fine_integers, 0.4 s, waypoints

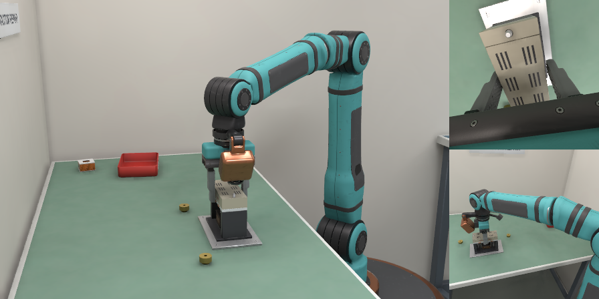R 486 400 948, 0 0 -100, -100 -8 0, 63. Camera 649 1530 1359, -13 -96 -26, -99 14 0
48640,39994,94808,-23062,21294,18,6336

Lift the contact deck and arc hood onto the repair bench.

48678,39984,96546,-23072,21305,18,4564
